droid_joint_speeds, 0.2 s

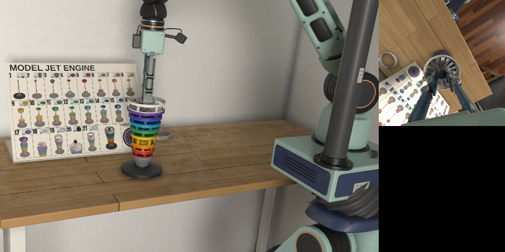R joints -74 33 -35 85 19 68 143, 378 410 996, 1 0 -100, -96 29 0, 26. Torso joints 313. Base. Camera -768 911 1300, 83 -47 -30, -46 -88 10

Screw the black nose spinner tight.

[0.00, -0.01, 0.00, 0.01, 0.00, -0.01, 0.00, 0.68, 0.000, 0.000, 0.000, 0.00]
